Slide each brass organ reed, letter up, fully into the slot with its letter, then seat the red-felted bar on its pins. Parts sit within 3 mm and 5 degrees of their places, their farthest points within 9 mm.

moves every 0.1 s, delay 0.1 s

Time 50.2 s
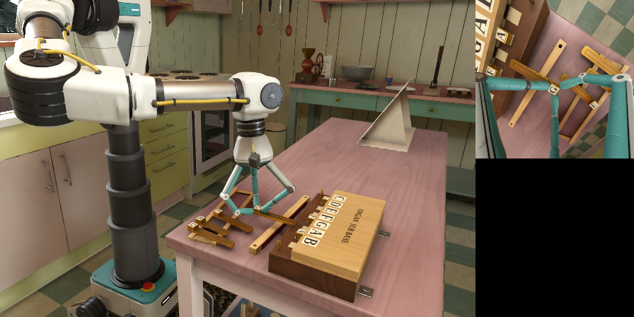C521 R514599417510599494414512549019t500484665i514508666m487508666e429520380

hold
R504501498
R509502495
R515502491
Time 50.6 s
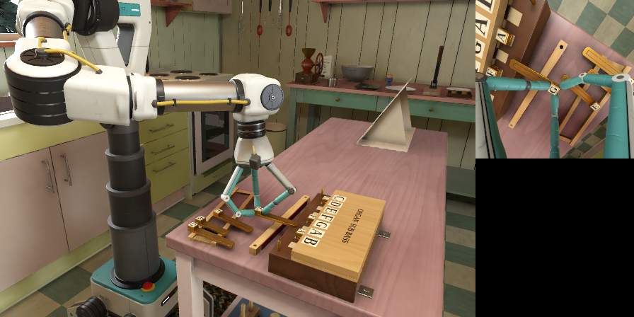C521 R515600416510599494414512549019t500484665i514508666m487508666e429520380

R519501489
R519500489
R516500490
R512500494
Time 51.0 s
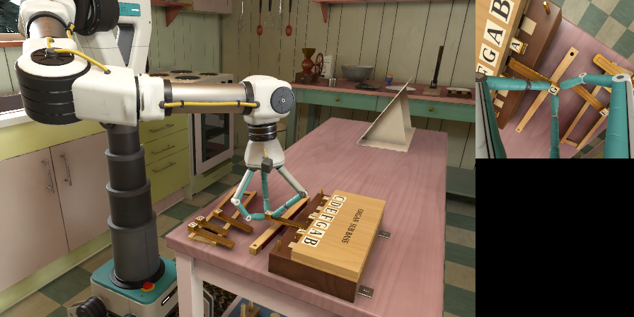C521 R521600413510599494414512549019t500484664i514509666m487508666e433520382

R508500496t500504498i492495496m507496496
Rt500501500i497498499m503498499
Rt500499500i500499500m500499500
Rt500498500i501499500m499499500
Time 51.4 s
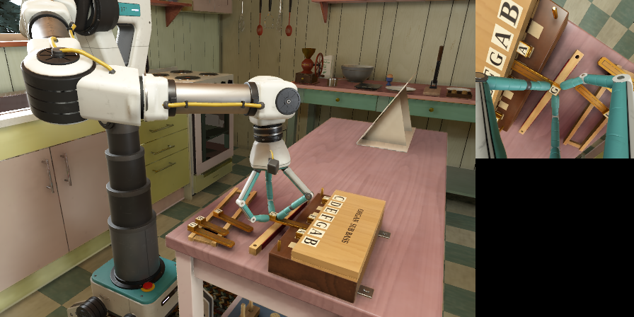C521 R523600412510599494414512549021t500485664i514510667m486509666e434520382

Rt500497500i502500499m499499499
R500501501t500496500m498501499
Rt500494501i505503500m494504500
Rt500495502i506503501m494504501
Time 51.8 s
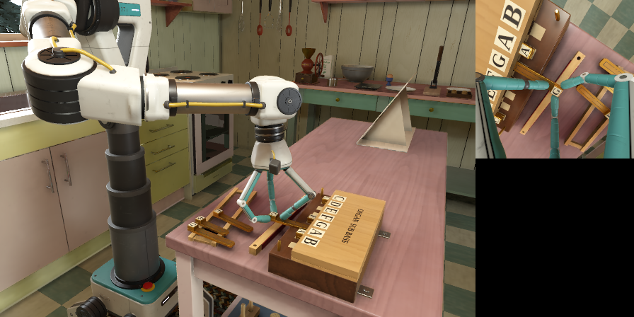C521 R524600412511599494414512549028t500479665i517511666m483510666e434520382

Rt500496502
Ri502501501m498501501
R499501501499497500500t500498501
R499501501497478502500
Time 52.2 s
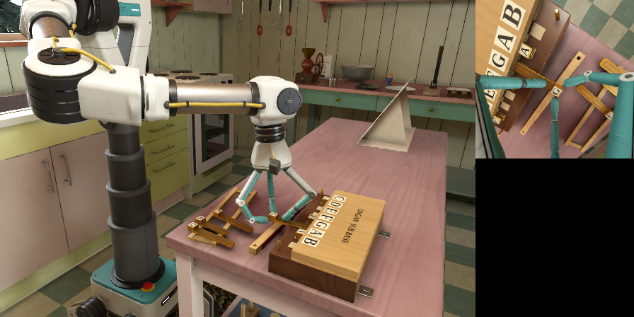C521 R523600412511599494414512549038t500475667i522513667m478513667e434520382

R500500501495455503500t500499501
R500500501494438504500t500499501
R498501502493432504500t500502501i498499500m502499500
R490501507490443500500t500502499i497498499m503498499
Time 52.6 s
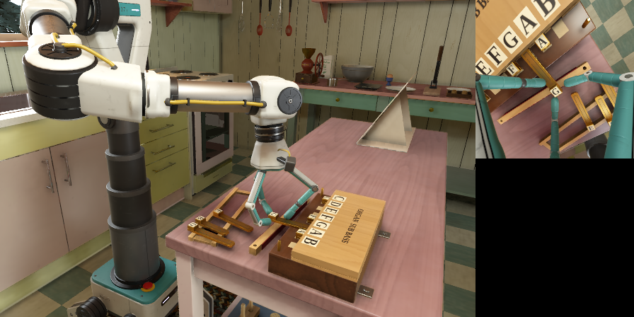C521 R523600411511599494401510496037t500475668i521513667m479513667e434517382

R480501513488458496500t500506497i493496497m507496497
R477500515488471492500t500509495i490494495m510494495
R479500514489478490500t500500502i500500502m500500502
R487501509492486493500t500496503i499499503m501499503
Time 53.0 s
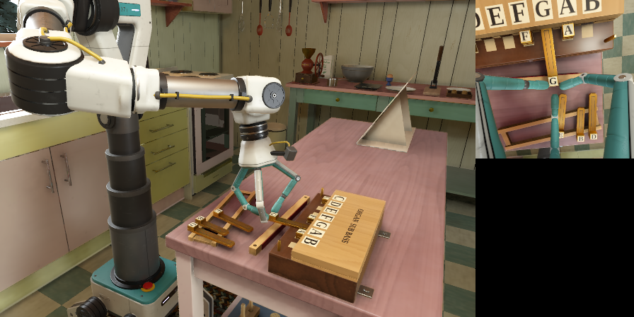C521 R518600415521597487412513455020t500482665i513508664m487508664e428516378

Ri499499503m501499503
R499501502498497498500i496498501
Rt500502500i499500500m501500500
Rt500506497i496497497m505497497
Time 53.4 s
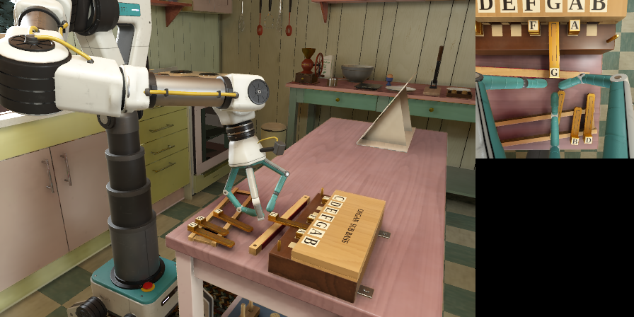C521 R517600415526596485415515449021t500478667i512507667m488507667e426515377

Rt500504500i496497500m504498500
Rt500504501m503498501
Rt500503502i497498502m503498502
Rt500504501i496498501m504498501
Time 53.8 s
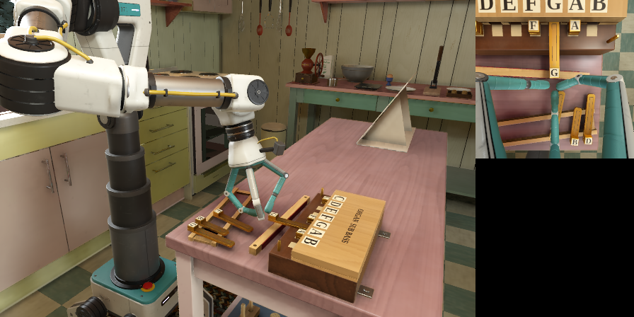C521 R517600415526595485415515449010t500484667i508504668m492505667e426515377

Rt500505500i495498500m504497500
Rt500505500i496498500m504497500
Rt500505500
Rt500505500i497499499
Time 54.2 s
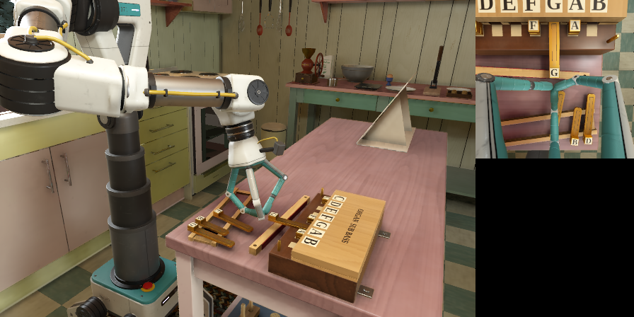C521 R517600415526595485415515449001t500491668i505502669m495502669e426515377

R501500500t500505500
R508500496t500506499
R516500491t500503498i495498497m505498497
R524500487i494497496m506497496
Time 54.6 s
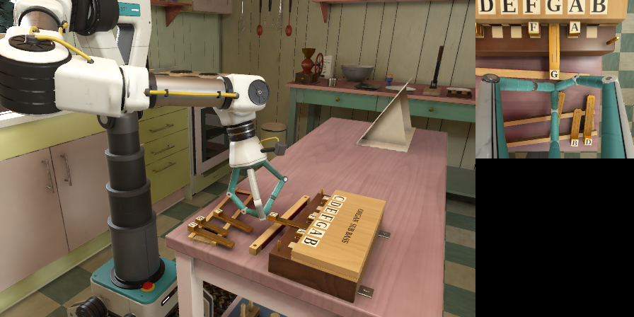C521 R519600414526596485415515449000t500494668i505502669m495503669e427515378

R528500484
R532500481t500503498i493495496m508496496
R534500479t500507496i489492493m512493493
R535500479t500509494i486490490m515491490
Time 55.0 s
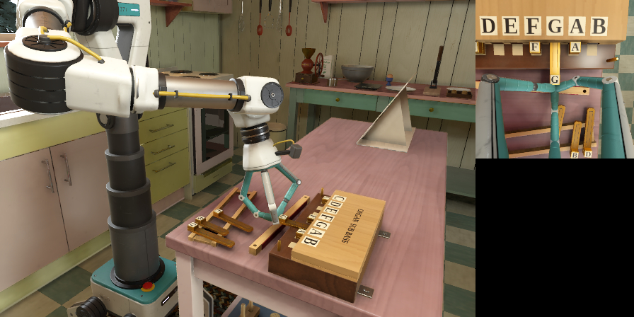C521 R527600410526596485415515449000t500496666i504504668m495503668e431516380

R534500479
R530501481
R526501484
R521503487i487490492
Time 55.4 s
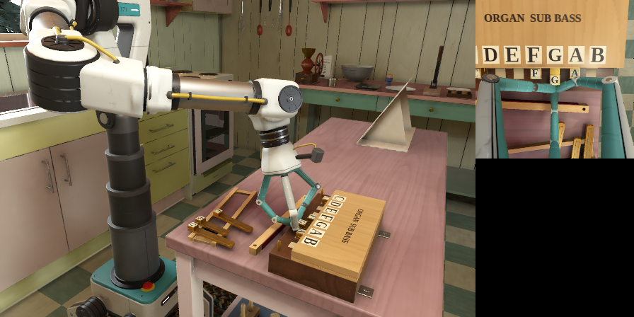C521 R536599405525596485415515449000t500496665i503504667m495502667e436516382

R518505488
R513506490
hold
hold
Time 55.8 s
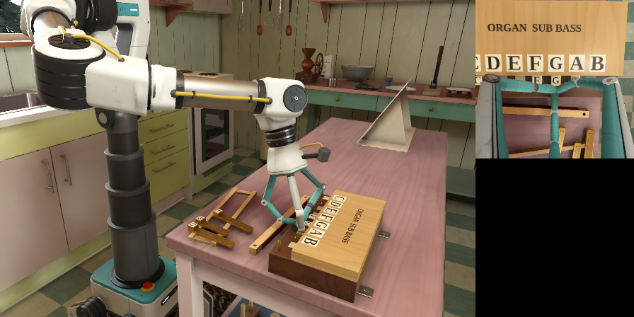C521 R537599404526595484416515448000t500498664i502505666m494503667e438516383

hold
hold
R501505496t500505497i490490493m514492493
R490503503t500501500i496493497m508495497
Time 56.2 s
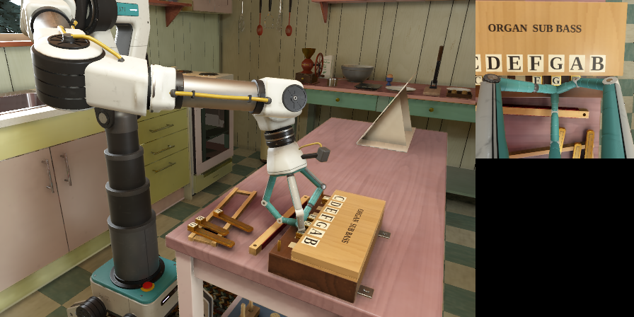C521 R537599404527595484416515448000t500498664i502505666m494503667e438516383

R478499511503503501500t500492502i506499500m498501500
R466494520504508501500t500495503i505500501m498502501
R456491527506518500500t500492502i508504501m493505501
R455489530509529499500t500489501i511506501m489507501e478497490
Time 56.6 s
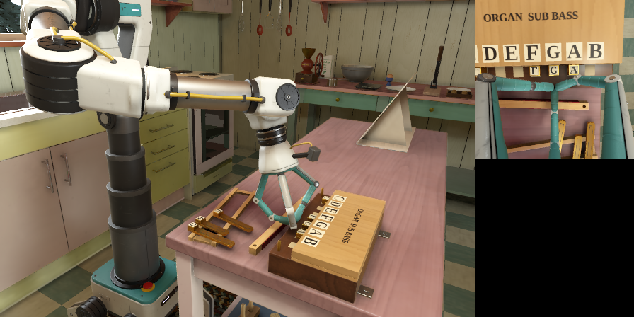C521 R529598408526595485412517455008t500490667i509505667m492505668e432516380

R457492528510538499500t500487500i512507500m488507500
R461495527511542499500
R463497525511544499500
R464499524510544499500
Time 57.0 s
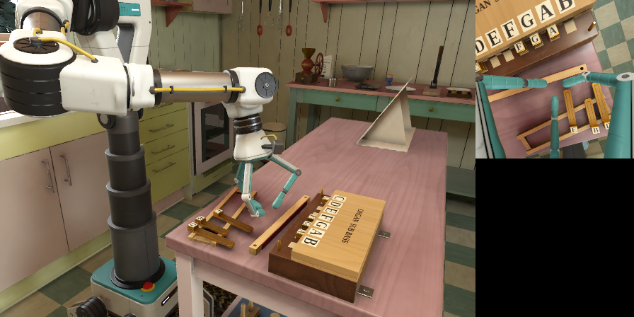C521 R516596416521597486402521498034t500477668i520511667m480512668e427517378

R464499524510545499500
R462501525509544499500
R458504528508541499500
R454508530506536499500
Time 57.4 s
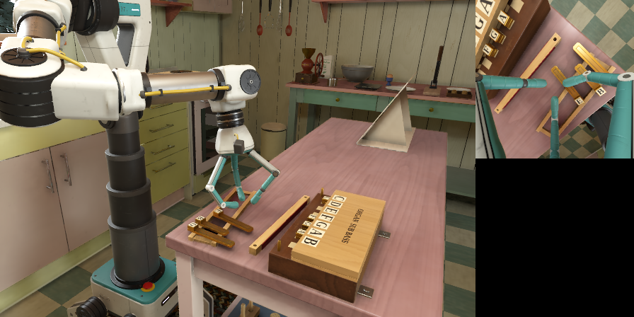C521 R503596424516598488413520545035t500477668i520512667m480512668e422521378

R458511528504526500500
R466514522
R479512514
R489508508
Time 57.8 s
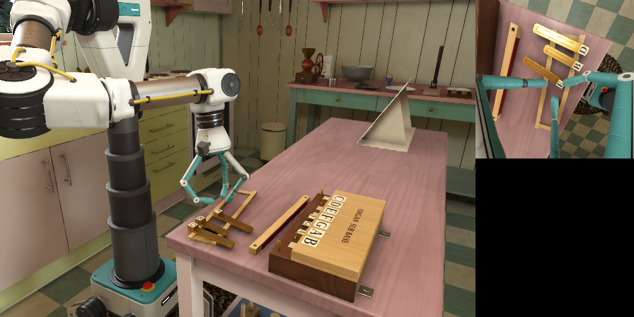C521 R491600430514598488425518564035t500477668i520512667m480512668e418525378

hold
hold
hold
hold
R500507501t500502500i498499500m502499500
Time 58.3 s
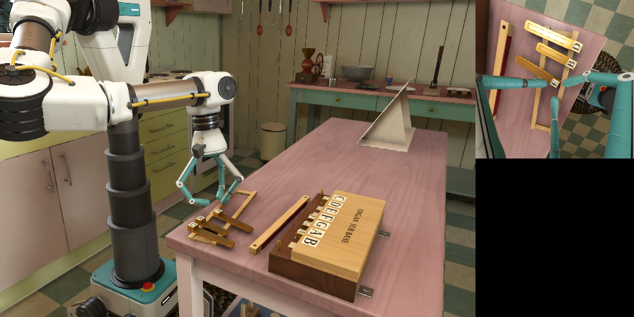C521 R490600431513598488425518564035t500477668i520512667m480512668e417526378

R501514500501500500500t500503499i497499499m503498499
R501520500t500502500i498499500m502499500e496500499
R501521501
R500517501
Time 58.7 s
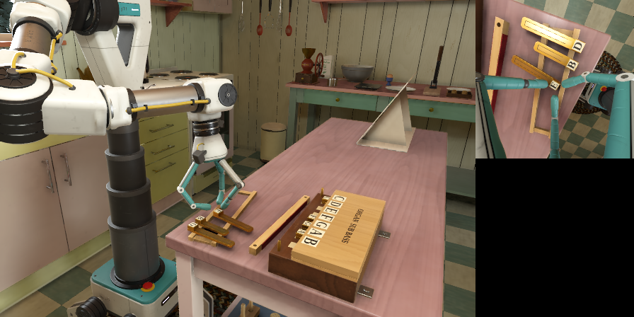C521 R491605431513599489425517564029t500479667i518511667m482510667e417527379

R499513502
R499509501
R499507501
hold
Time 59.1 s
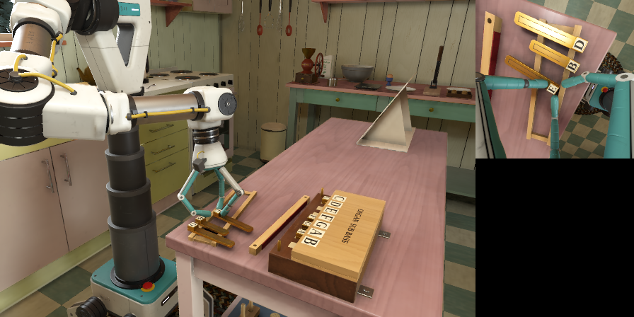C521 R491609431513599489425517564029t500479667i518510667m482510668e417528379

hold
Rt500503500i498499501m502499500
Rt500502499i498499500m502499499
Rt500505497i494497498m506496497
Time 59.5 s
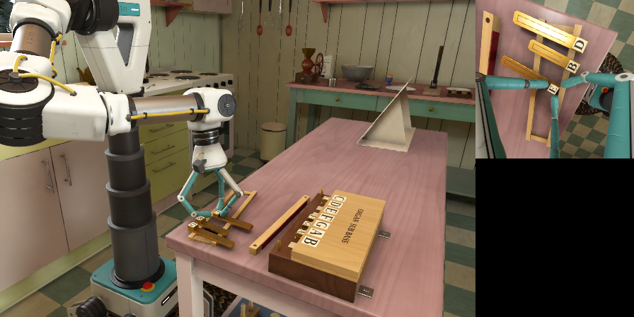C521 R491609431513599489425517564026t500481667i517509667m483510667e417528379

Rt500509495i490495495m511494494
Rt500507497i493496497m508496496
R500498502t500508497i491495496m509495496
R500494502t500507496m510494495
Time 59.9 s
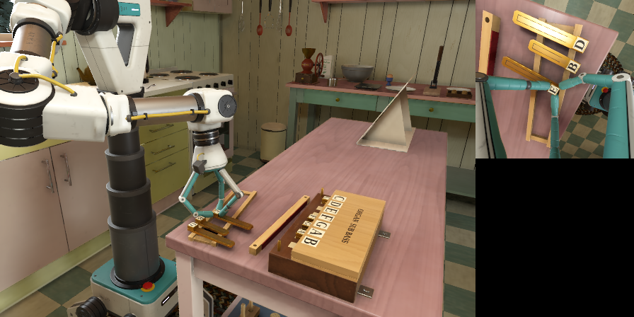C521 R491609431513599489425517564019t500484665i514508665m487508666e417528379

R502485502t500506497i492496496m508495496
R507476502500499500500t500504498i494497497m506496497
R519466502500496500500
R532461503501493501500m507496496
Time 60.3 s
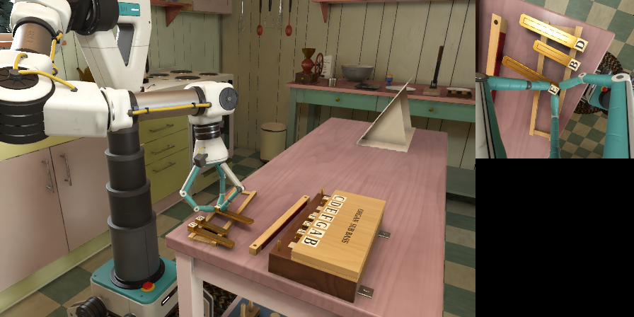C521 R493603431513599490425517564019t500484666i513508666m486508666e419526379

R545464503501489502500t500506497i493496497m508495496
R554472504502487503500t500507496i491495496m509494495
R558488504502488503500i491495495m510494494
R557502503502490502500
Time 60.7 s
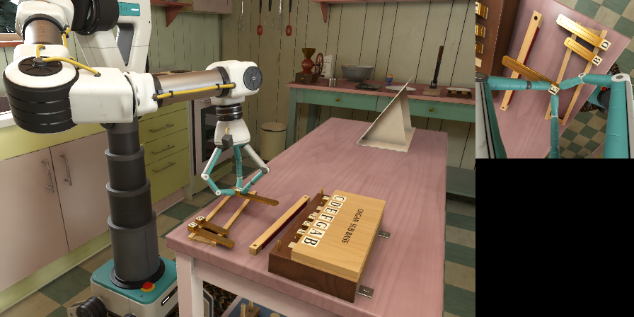C521 R508593433511599493417513554019t500485665i513508666m486508666e431523382

R544514502
R529520501
R515517501
hold
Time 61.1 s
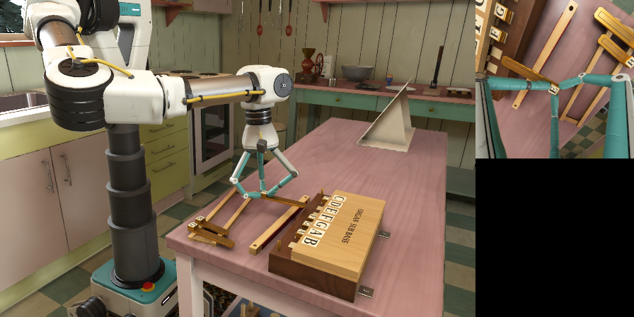C521 R520598433510599495414511550019t500485665i513508666m486508666e439525387

hold
hold
hold
hold
R504501499500500501500
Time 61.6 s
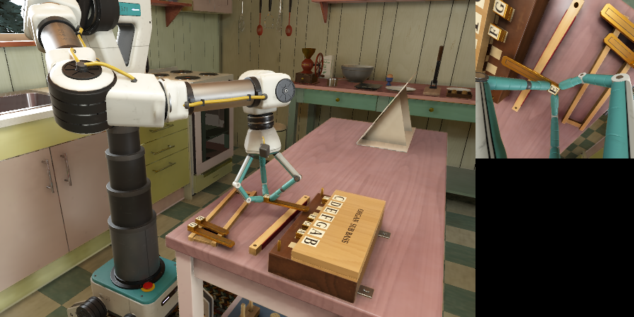C521 R520599433511599495414512550019t500485665i513508666m486508666e439525387

R510501496501501503500
R516501493
R519501490
R518500490
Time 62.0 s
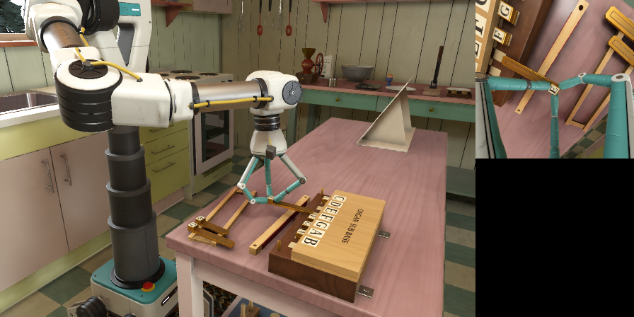C521 R524600431508600496414509551019t500485665i513508666m486508666e442525389

R515500491
R511500494
R508500497t500505497i493496496m508496495
Rt500501500i497498499m503498499
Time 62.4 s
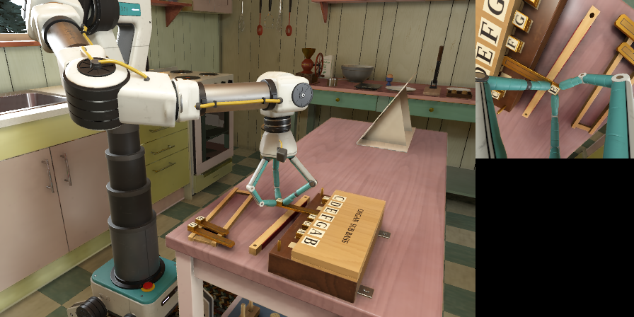C521 R528600429507600496414509551019t500485665i514508666m487509666e444524390

Rt500499500i500499500m500499500
Rt500498500i501500500m499499500
Rt500497500i501500499m498500499
Rt500497500i502501499
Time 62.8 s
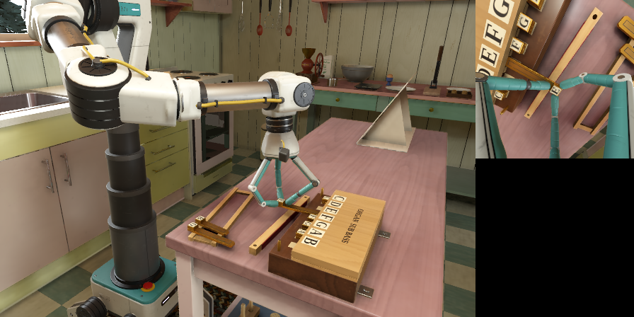C521 R529600429508600495414509551022t500483665i515509666m485509666e444524391

Rt500494501i505503500m495503500
Rt500494501i506503501m494503501
Rt500495502
Ri502501501m497502501
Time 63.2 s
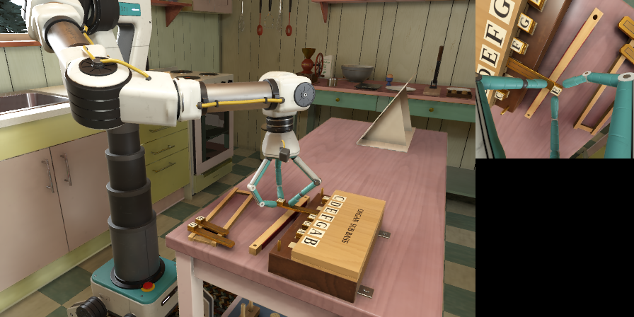C521 R529600429508600495414509551036t500476666i521512666m479512667e445524391

R499501501500497500500i501501501m499501501
R500501501498477501500t500499500
R500501501497455502500
R500500501495438503500
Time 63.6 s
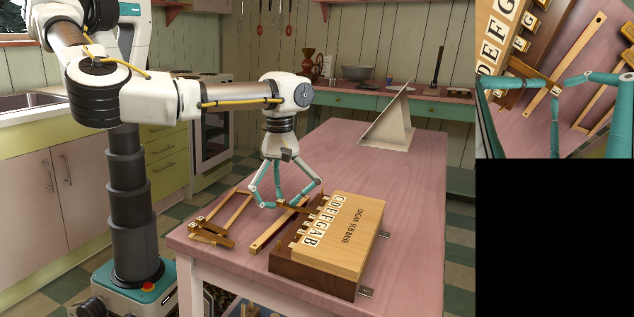C521 R529600429508600496406509533038t500475667i522513667m478513667e445523390

R498501502494432503500t500502500i498499500m502499500
R489500507491443499500t500502499i497498499m503498499
R480500513489458495500t500506498i493496497m507496497
R476500515488471491500t500509496i490494495m510494495
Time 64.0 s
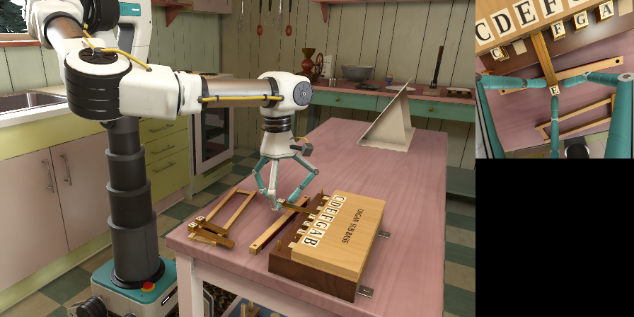C521 R527600430512599493405509469030t500478666i518511666m482510666e444520388

R478501513488478489500t500500502i500500502m500500502
R486501509491485491500t500498503i499499504m501499504
R494501505494490494500t500496502i499499503m502499503
Rt500499500i496498500
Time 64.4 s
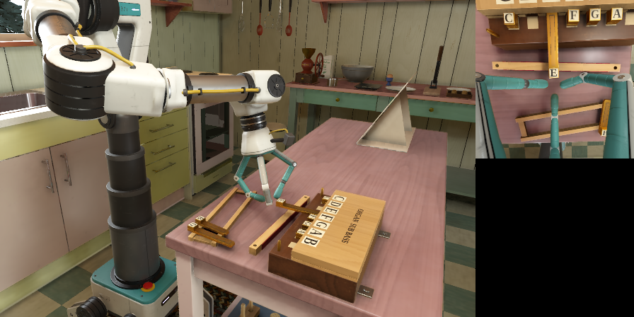C521 R523599432524596486415514450023t500479667i514508668m486508668e439519385

R501501501t500503499i498499498m502499498
Rt500508497i495497496m505497496
Rt500504501i497498501m504498501
Rt500503502
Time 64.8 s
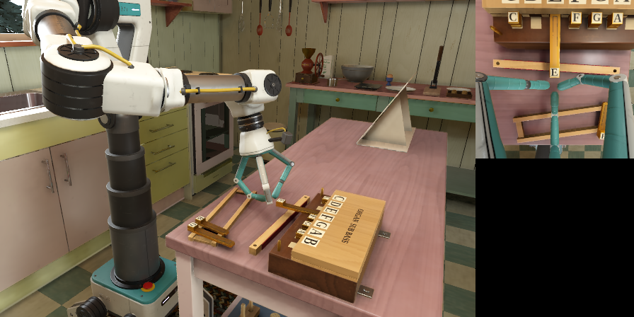C521 R523599432525596485416514448011t500485666i509505665m491505666e439519384

Rt500503502i498499502m503499502
Rt500505500i496498500m504497500
Rt500505500i496497500m504497500
Rt500505500i496497500m504498500
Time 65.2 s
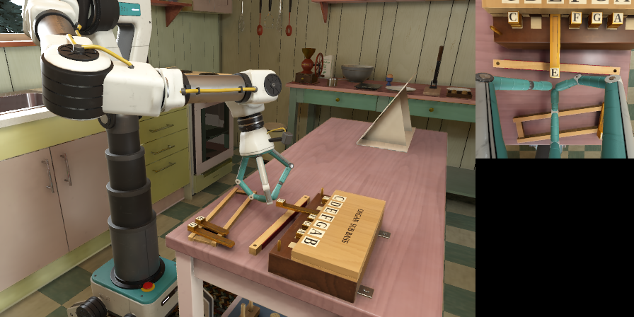C521 R523599432525596485416514448003t500489668i506503668m495502668e439519384

Rt500505500i496498500
Rt500505500
R501500500t500501499i498499498m503499498
R508500496t500503498i495497497m506497497
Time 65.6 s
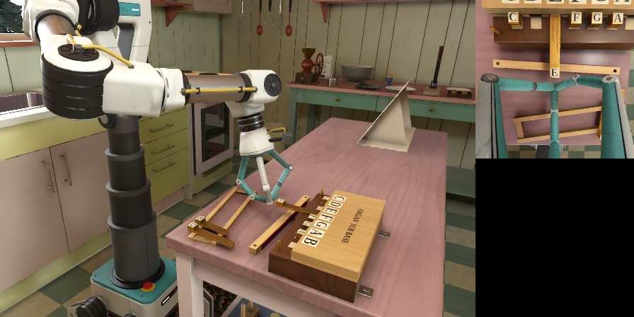C521 R523599432525596485416514448000t500493668i505503669m495502669e439519384

R516500491
R525500486m506498497
R531500482t500503498
R537500477t500504498i494496497m507496496
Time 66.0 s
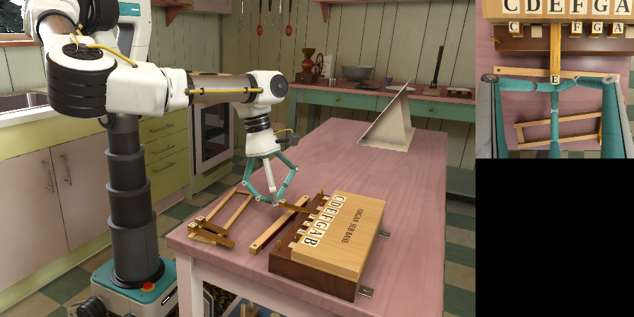C521 R529599429525596485416514448000t500494667i504504668m495502669e441518386

R539501476t500507495i490493493m512494492
R540501475t500510494i487491491m515492490
R539501476
R534501479
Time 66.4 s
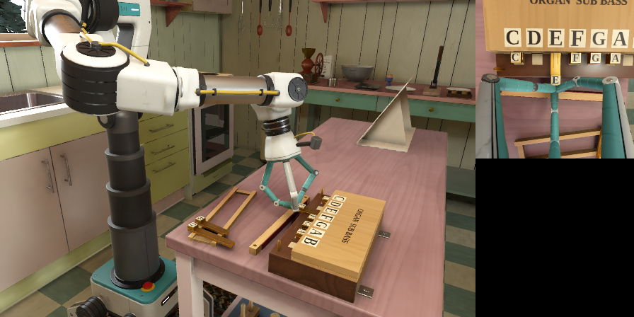C521 R540599422525596485416514448000t500496665i503505667m495502668e446518389

R528502482t500508495
R521503486
R517504489
R512505491
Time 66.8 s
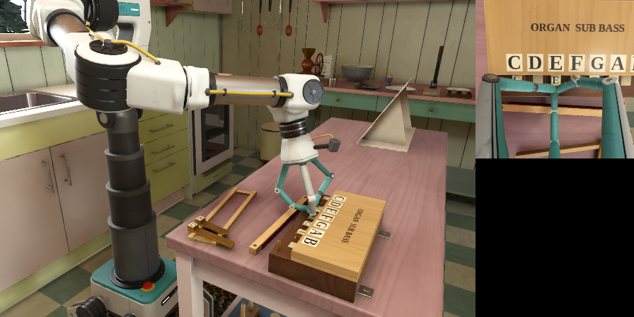C521 R546599419525596485416514448000t500497665i502505667m495503667e449518391

hold
hold
hold
R500503497i489489493
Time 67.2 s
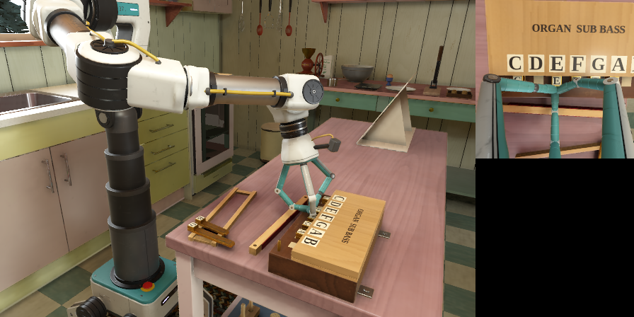C521 R546599419526595484416514448000t500498664i502506666m495504667e449518391

R488502503t500503498i493491495m511493494
R474498508502502501500t500495501i502496499m501499499
R460494512503505501500t500495502i504499501m498502500
R445490512506515500500t500491502i508504501m493505501
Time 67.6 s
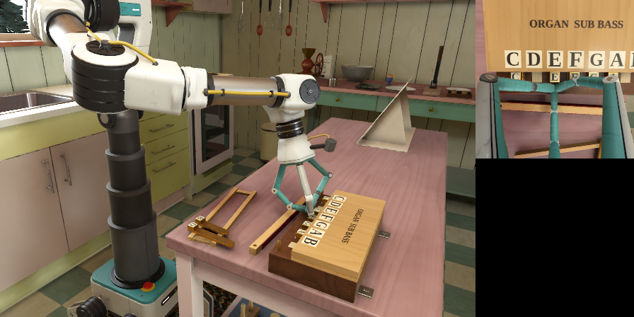C521 R541599420526595485415515450001t500493666i505503667m494503667e445518388

R438489510508527500500t500488502i512507501m489507501
R436493506511536500500t500487500i513507500m488507500
R439495504512542500500t500492500m492505500
R442497503512544500500t500496500e462501484
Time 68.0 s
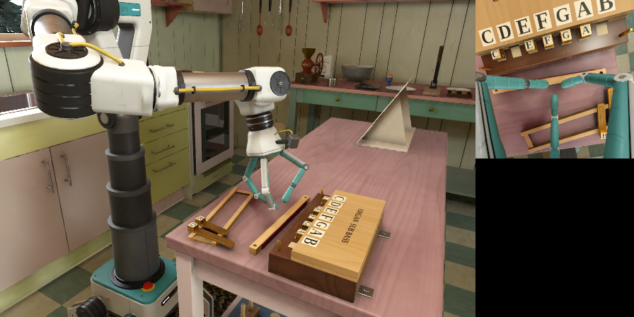C521 R521596422522597487404519482032t500478667i519511667m481511668e433519381

R444498503511545501500
R443501503510545501500
R441502503509545501500
R436505503508540502500
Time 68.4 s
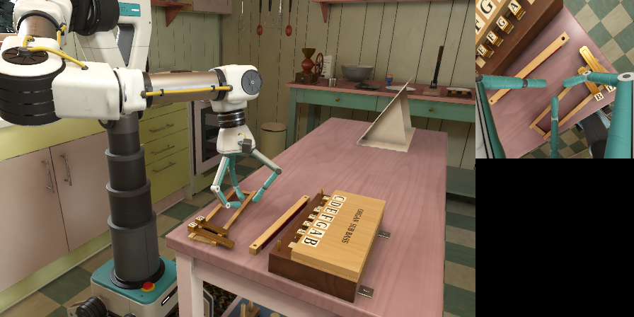C521 R503596422516598490407518532034t500477667i520511667m480512668e420520377

R434508503506532502500
R442512503504521502500
R455514503502511501500
R473511503
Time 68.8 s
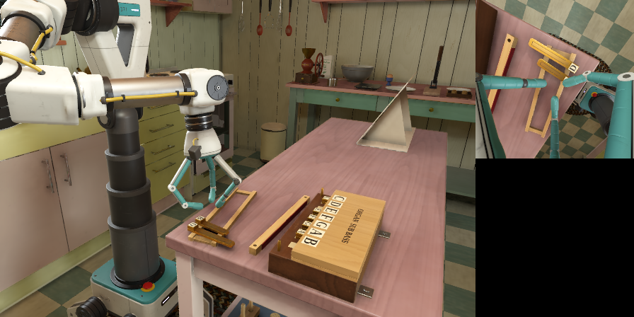C521 R484599422512599491420514558034t500477667i520511667m480512668e406521374

R486507502
hold
hold
hold
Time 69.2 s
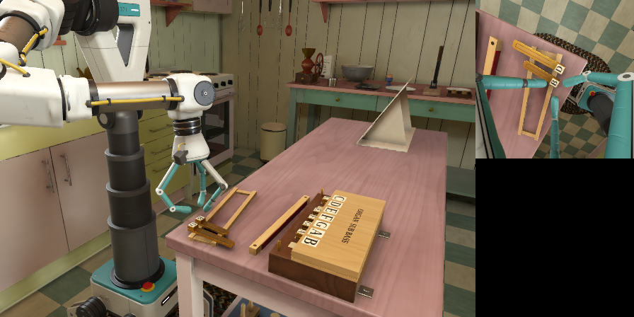C521 R480601422511599492420514559034t500477667i520511667m480512668e404521373

R499507501t500502500i498499500m502499500
R499514501t500503499i497499499m503498499
R499520501t500502500i498499500m501499500
R499521501
R498517502
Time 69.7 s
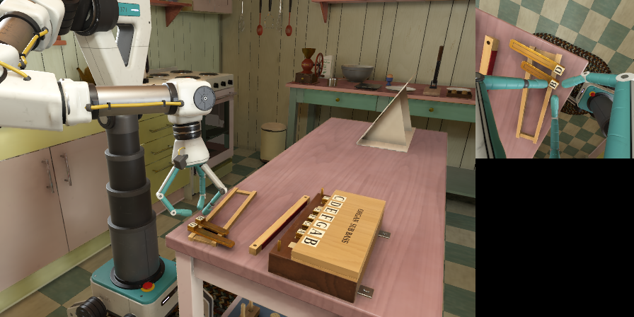C521 R480605422511599492420514559029t500479667i518510667m482510667e403522374

R497512503
R496508503
R497505503
R498505503
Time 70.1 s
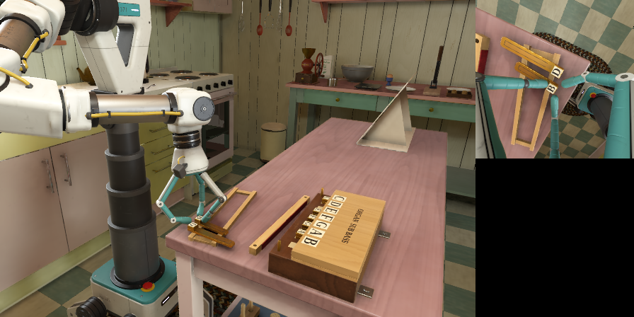C521 R479608423511599492420514559030t500479667i518510667m482510668e403524374

R499506502
R499506502
hold
Rt500501501i498499500m503499500
